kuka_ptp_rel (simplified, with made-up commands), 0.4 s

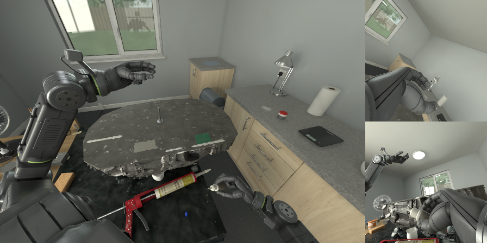R joints 26 30 -55 93 141 -39 -52, 408 54 1100, -39 86 -32, 66 50 56, 18, tips 13 23 104, 20 54 105, 5 54 105, -9 36 47, -18 35 43. L joints -10 60 54 136 81 -52 94, 415 319 1474, 55 -83 -8, -84 -54 -8, 34, tips 13 -16 105, 20 -62 106, 5 -62 105, -9 -34 56, -18 -33 50. Torso joints 918. Camera 127 45 1601, 68 40 -62, 51 -86 0

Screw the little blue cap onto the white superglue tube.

R: PTP_REL {A1 -11.72, A2 -8.88, A3 12.06, A4 -11.84, A5 0.05, A6 -9.81, A7 -15.09}
R: GRIP(3.6)
L: PTP_REL {A1 -2.09, A2 -3.57, A3 -9.98, A4 -0.54, A5 11.25, A6 1.53, A7 -24.69}
L: GRIP(29.8)
L: SET_thumb({thumb_x 0.0, thumb_y -1.3, thumb_z 0.0})
L: SET_index({index_x 0.0, index_y 0.8, index_z 0.0})
L: SET_middle({middle_x 0.0, middle_y 1.3, middle_z 0.0})
L: SET_ring({ring_x 0.0, ring_y 0.3, ring_z -1.1})
